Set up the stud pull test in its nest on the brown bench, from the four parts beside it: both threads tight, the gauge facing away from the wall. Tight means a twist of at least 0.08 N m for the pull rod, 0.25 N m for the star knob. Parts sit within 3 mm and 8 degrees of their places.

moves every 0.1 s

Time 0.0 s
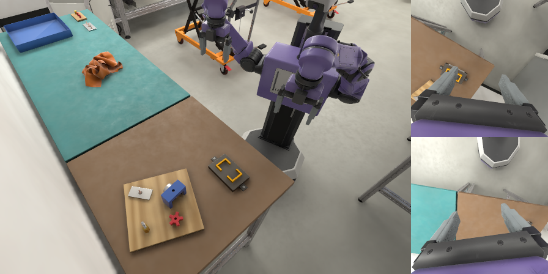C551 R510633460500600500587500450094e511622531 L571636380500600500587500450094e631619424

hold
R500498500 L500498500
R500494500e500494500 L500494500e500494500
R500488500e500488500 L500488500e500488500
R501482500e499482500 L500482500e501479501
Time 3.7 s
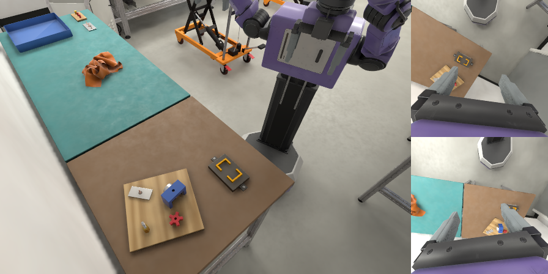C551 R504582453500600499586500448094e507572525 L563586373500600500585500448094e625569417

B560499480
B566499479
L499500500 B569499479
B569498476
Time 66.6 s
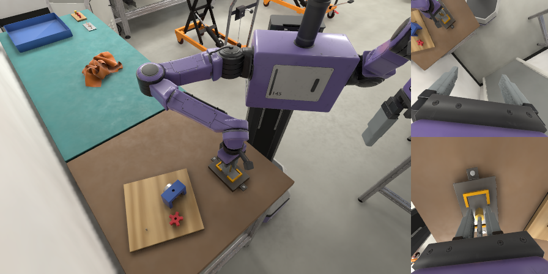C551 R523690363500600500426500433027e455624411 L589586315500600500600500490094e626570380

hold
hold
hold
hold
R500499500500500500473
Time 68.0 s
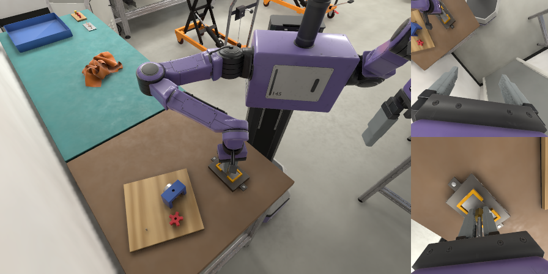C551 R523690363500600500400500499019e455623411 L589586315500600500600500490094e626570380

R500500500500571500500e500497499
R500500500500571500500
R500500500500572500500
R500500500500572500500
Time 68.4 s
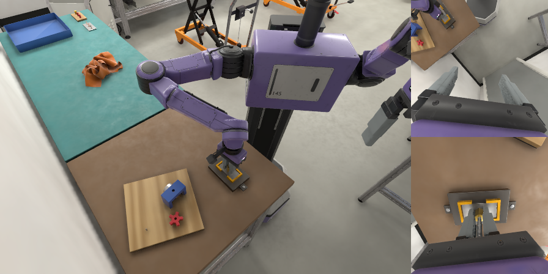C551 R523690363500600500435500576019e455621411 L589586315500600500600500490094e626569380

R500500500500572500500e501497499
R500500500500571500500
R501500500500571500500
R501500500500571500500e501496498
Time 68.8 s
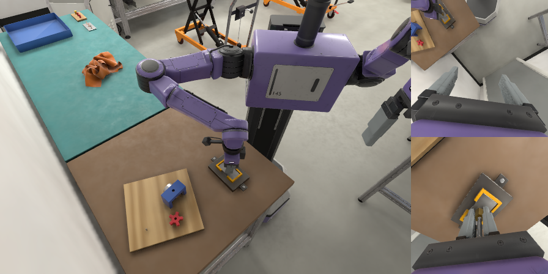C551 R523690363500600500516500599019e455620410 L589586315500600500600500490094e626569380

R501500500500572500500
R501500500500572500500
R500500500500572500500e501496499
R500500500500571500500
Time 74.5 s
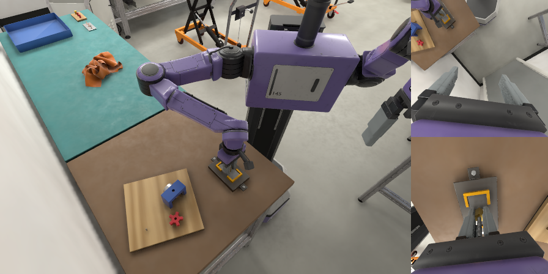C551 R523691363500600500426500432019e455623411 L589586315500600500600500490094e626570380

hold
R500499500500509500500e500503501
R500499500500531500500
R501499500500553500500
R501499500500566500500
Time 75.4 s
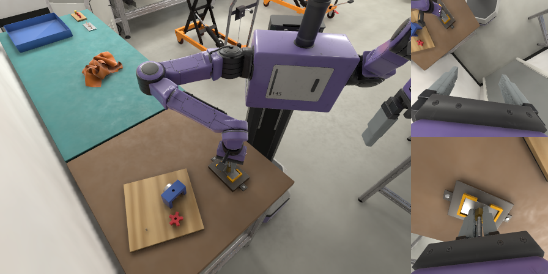C551 R523691363501600500408501539019e455622411 L589586315500600500600500490094e626570380

R500500500500569501500e500497498
R500499500500569500500
R500499500500569500500
R500499500500570500500
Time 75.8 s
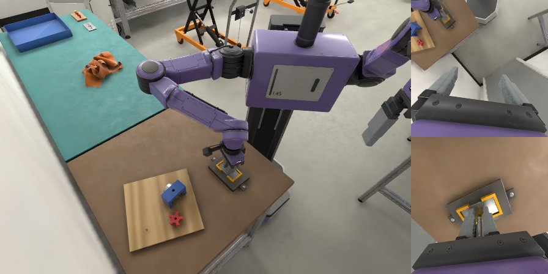C551 R523691363500600500468500595019e455621410 L589586315500600500600500490094e626569380

R500500500500570500500e501496499
R500500500500569500500
R500500500500569500500
R500499500500569500500e501496499
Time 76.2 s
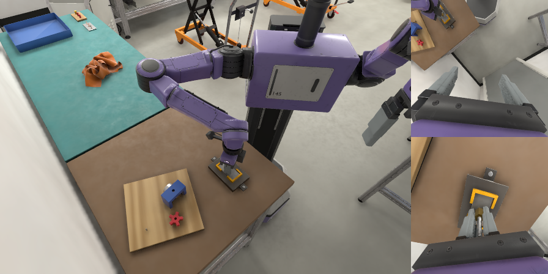C551 R523691363500600500550500587019e455619410 L589586315500600500600500490094e626570380

R500499500500570500500 Le501498501
R500499500500569500500
R500499500500569500500e501496499
R500500500500569500500
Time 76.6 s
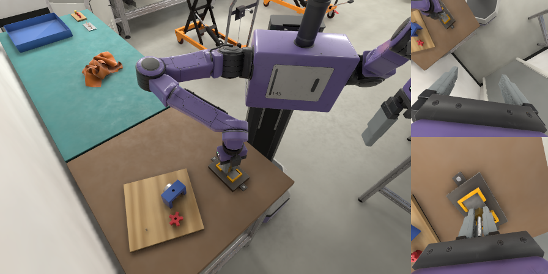C551 R523691363500600500598500520019e456617410 L589586315500600500600500490094e626569380

R500500500500570500500
R500499500500570500500e501495499
R500499500500563500500
R500499500500547500500
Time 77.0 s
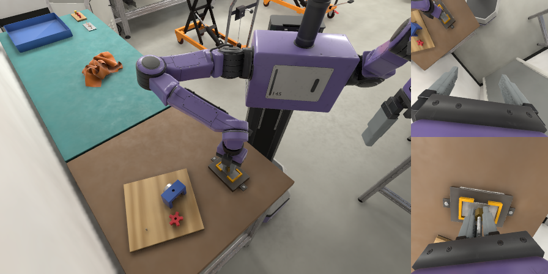C551 R523691363500600500581500441019e456616409 L589586315500600500600500490094e626570379

R500499500500529500500
R500500500500517500500
R500500500500510500500
hold
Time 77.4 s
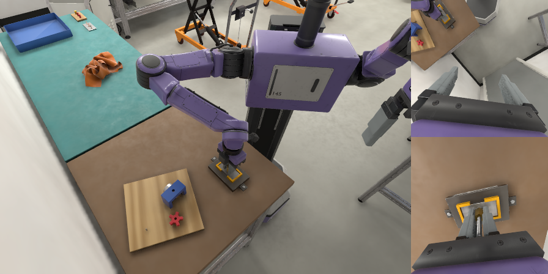C551 R523691363500600500561500421019e456615409 L589586315500600500600500490094e626570379

hold
hold
R501499500500501500540
R501499500500501500540
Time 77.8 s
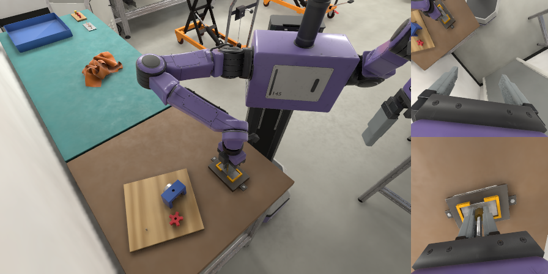C551 R523691363500600500560500420033e456615409 L589586315500600500600500490094e626570379

R500500500500500500540
R500500500500500500535
hold
hold
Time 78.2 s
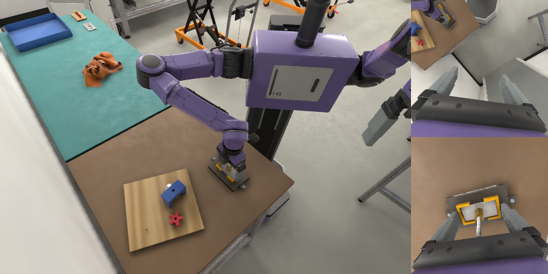C551 R523691363500600500559500419094e456614409 L589586315500600500600500490094e626570379

R500494500
R500478500
R500461500e497492509
R500449501
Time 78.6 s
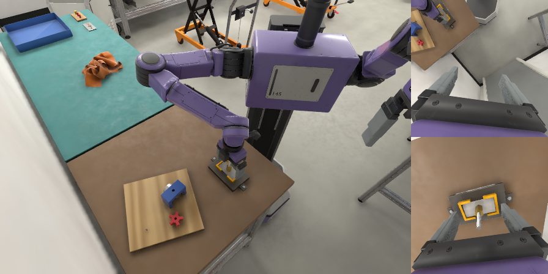C551 R523684363500600500559500419094e456613411 L589586315500600500600500490094e626570380

R497449499500496500500
R488458494500487500500
R475471486500475500500
R460485479501460500500
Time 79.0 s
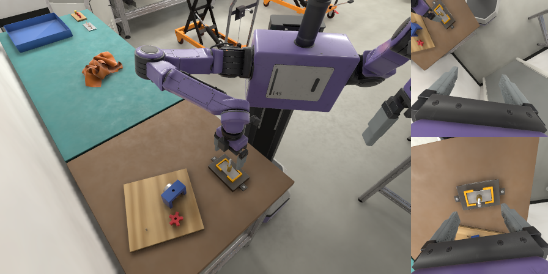C551 R520669362500600499569499428094e455610415 L589586315500600500600500490094e626569380

R448494472500448501500
R442501469500441501500
R439504468500438501500
R439506468500438501500
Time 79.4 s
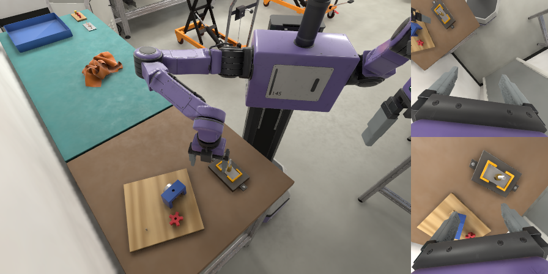C551 R501668351501600500599499487094e453614420 L589586315500600500600500490094e626569380

R440507469500439501500e499510500
R443509470499442501500e500509496
R449512473499448501500e501507493
R460517478499459501500e501506493
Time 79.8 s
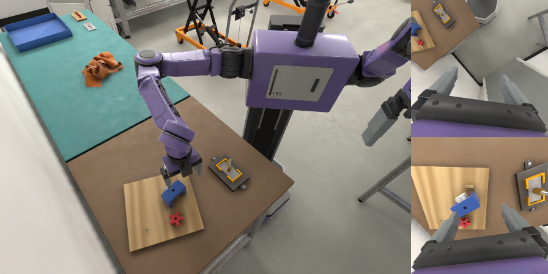C551 R481671341501600500584499555094e452617420 L589586315500600500600500490094e626569380

R473520485499471501500
R486518492
R494513497499494501500
R499507500
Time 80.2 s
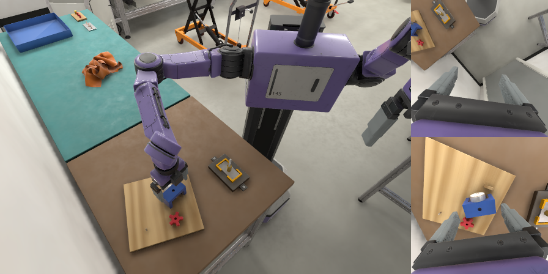C551 R473677337500600500567500575094e453619418 L589586315500600500600500490094e626569380

R500504500
hold
hold
hold
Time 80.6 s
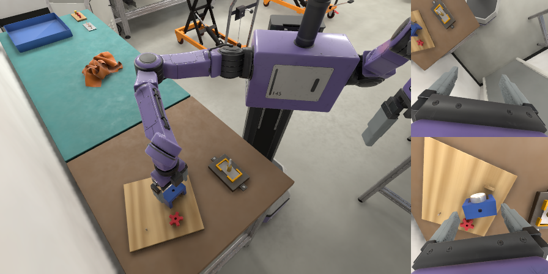C551 R473678337500600500567500575094e453619418 L589586315500600500600500490094e626569380

R501511500
R501521501
R501526501
R500520500
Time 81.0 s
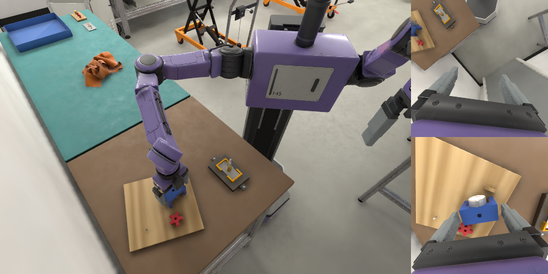C551 R474685337500600500567500575094e453620418 L589586315500600500600500490094e626569380

R500511500
hold
R500500500500500500500
hold
hold
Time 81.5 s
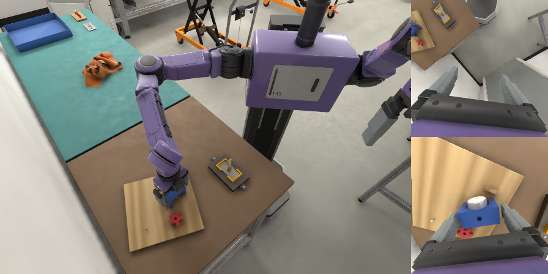C551 R474687337500600500567500575094e453620417 L589586315500600500600500490094e626569380

R500500500500500500460
R500500500500500500460
R500500500500500500460
R500500500500500500490
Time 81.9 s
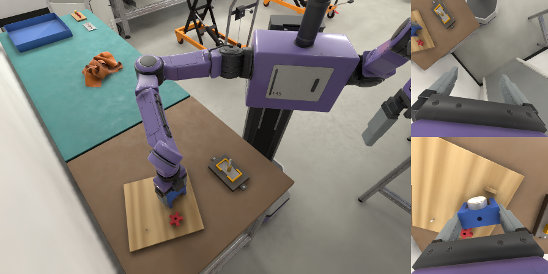C551 R474687337500600500567500575079e453620417 L589586315500600500600500490094e626569380

R500497500500500500490
R500483500500500500490
R502467501500501500500
R509456504500508500500
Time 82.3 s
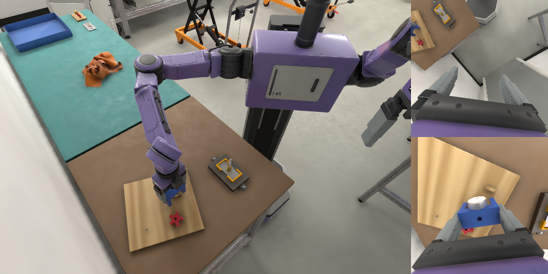C551 R473680337500600500567500574079e453619418 L588586314500600500600500490094e626569380

R520455511500519500500
R537461520500536500500
R552467527500550500500
R563473533501560499500e500492503
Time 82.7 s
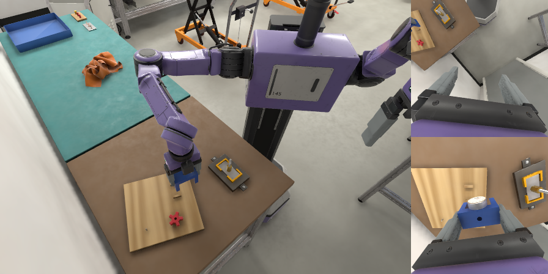C551 R486667344500600499593501538079e452616421 L588586315500600500600500490094e626569380

R566477535501564499500
R567479536501565499500
R565481535501564500500
R560486533501559499500
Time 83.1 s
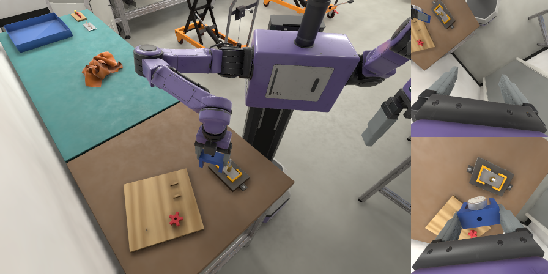C551 R509660356499600500592500461079e453611419 L589586315500600500600500490094e626569380

R553493529500552499500e508482486
R540506522500539499500
R527519515500526500500
R513532508501513499500
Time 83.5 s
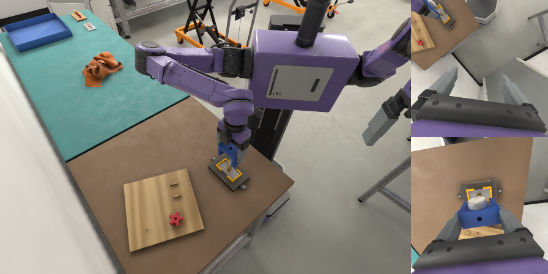C551 R522663363499600500566500425079e456606414 L589586315500600500600500490094e626570380

R506537504
R501531501500502499500
R501520501
R501509501
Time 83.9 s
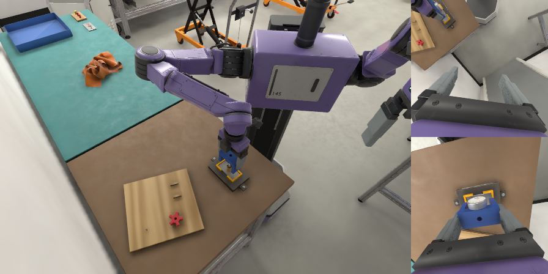C551 R523673363500600500564500423079e456609413 L588586315500600500600500490094e626570380

R501504501
hold
hold
hold
hold
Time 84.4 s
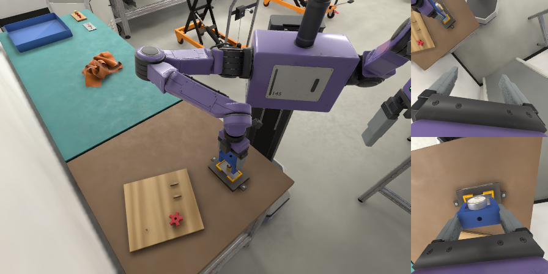C551 R523674364500600500564500423079e456609413 L589586315500600500600500490094e626570380

R500501500
R501503500
R501505500
R501505501
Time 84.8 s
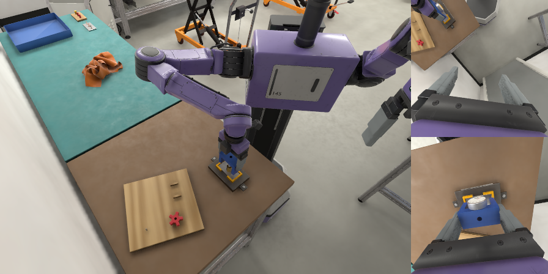C551 R523676363500600500564500423079e456609412 L589586315500600500600500490094e626570380

R500505501
R500505501
R500505500
R500505500
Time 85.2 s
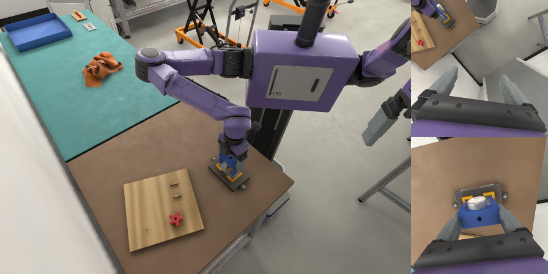C551 R523678364500600500564500423079e456610412 L589586315500600500600500490094e626570380

R500505500
R500505500
R500505500
R500505500
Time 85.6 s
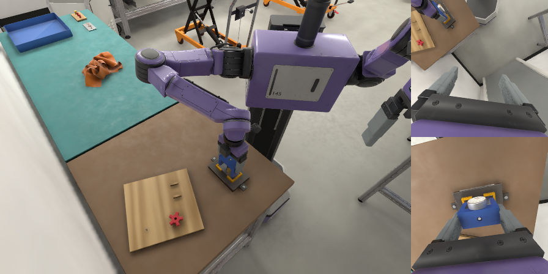C551 R523680364500600500564500423079e456611412 L589586315500600500600500490094e626570380

R500505500e501504498
R501505501e501504498
R501505501e501504498
R500505501e501502499
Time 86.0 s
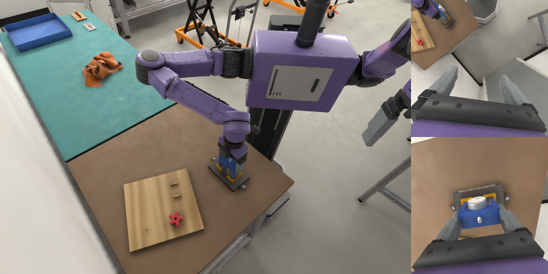C551 R523682364500600500564500423079e456612411 L589586315500600500600500490094e626570380

R500505500e500503499
R500505500
hold
hold
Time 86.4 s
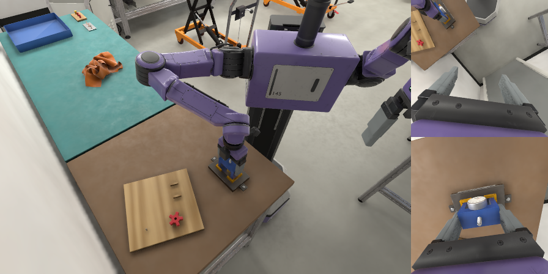C551 R523684364500600500564500423079e456613411 L589586315500600500600500490094e626570380

hold
R500500500500500500514
R500500500500500500507
R500498501
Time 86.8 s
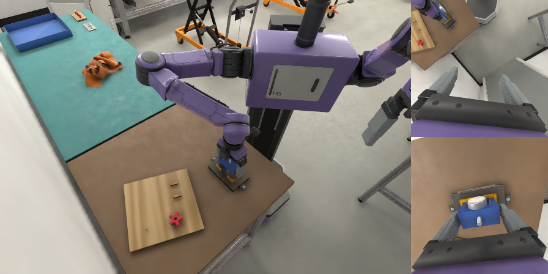C551 R523684363500600500564500423086e456613411 L589586315500600500600500490094e626570380

R500484501
R500468500500499500500
R497458497500495500500
R494461493500487500500
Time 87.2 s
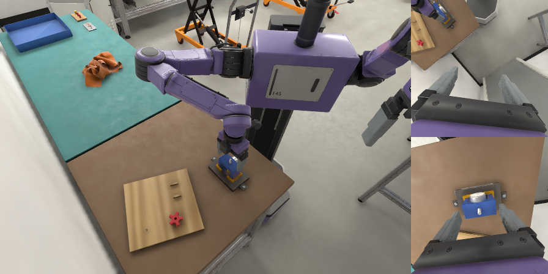C551 R523674363500600500566500425086e455610413 L589586315500600500600500490094e626570380

R485473484500473500500
R477486476501458501500e498505501
R469498468500446501500e498512499
R465505465500440501500
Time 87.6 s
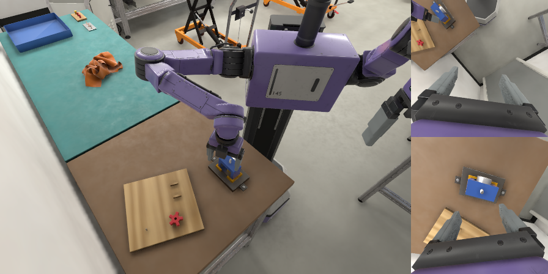C551 R515669355500600500594500467086e455611414 L589586315500600500600500490094e626569380

R464508464500437500500
R464509464500436500500
R464509464500436500500
R464510463499436500500e502512490
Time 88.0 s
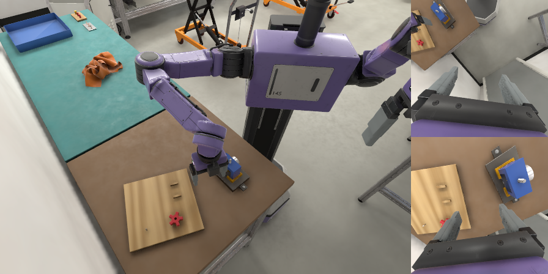C551 R502672342501600501590499543086e455614412 L589586315500600500600500490094e626569380

R464510463499436501500
R464511463499436501500
R464510464499436501500
R465510464499437500500
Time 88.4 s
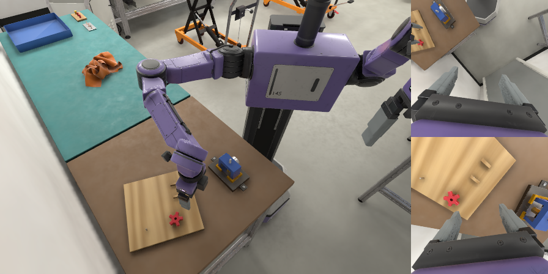C551 R489675329500600501534499594086e457617407 L589586315500600500600500490094e626569380

R466512465499439500500e508512482
R468514466499443500500e509514481
R473519472499452500500
R479521479499464500500
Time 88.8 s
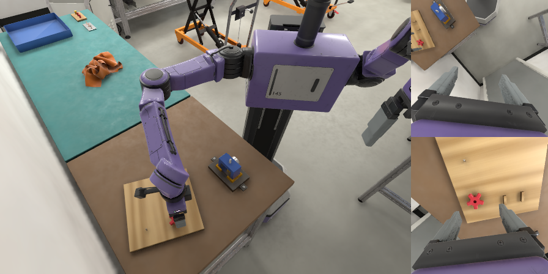C551 R478681318501600501469499595086e460621400 L589586315500600500600500490094e626570380

R488520488498479501500
R495514495498490501500
R500508498
R501504500
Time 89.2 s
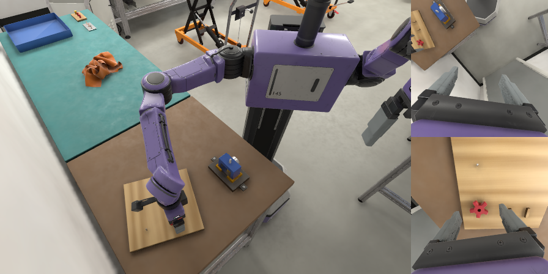C551 R476686316500600500456500590086e461624398 L589586315500600500600500490094e626569380

hold
R500501500
hold
hold
R500510500500500500474
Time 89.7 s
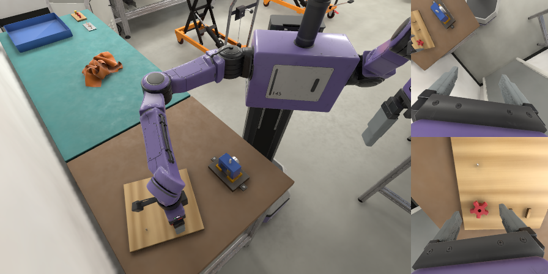C551 R476686316500600500456500590086e461624398 L589586315500600500600500490094e626569380

R501520500
R501524500
R500519499
R500510500500500500500
